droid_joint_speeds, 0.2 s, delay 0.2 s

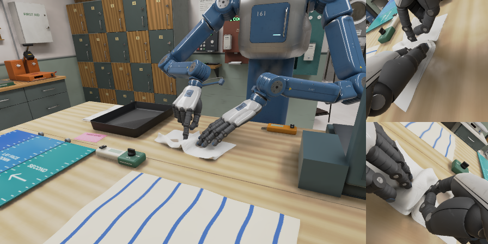R joints 22 45 -46 117 15 -75 59, 639 -235 15, 0 0 -100, 100 -8 0, 0, tips 47 111 134, 40 157 173, 7 57 91, -14 54 84, -31 53 78. L joints 28 21 -49 100 37 -65 -4, 642 -41 -14, 0 0 -100, -58 81 0, 41, tips 79 -148 105, 38 -204 137, 6 -217 145, -25 -205 138, -57 -174 121. Torso joints 519. Camera 1476 151 417, -83 -42 -37, -44 90 -4

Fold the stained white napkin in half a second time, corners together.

[0.01, -0.02, -0.01, 0.00, -0.01, -0.01, 0.00, 1.00, 0.000, 0.000, 0.000, 0.006, -0.005, -0.007, 0.000, 0.000, 0.000, 0.000, 0.000, 0.000, 0.000, 0.000, 0.000, 0.00, -0.02, -0.01, -0.01, -0.01, 0.01, 0.00, 0.70, 0.000, 0.000, 0.000, 0.000, 0.000, 0.000, -0.003, -0.005, -0.001, 0.000, 0.000, 0.000, 0.000, 0.000, 0.000, 0.000]
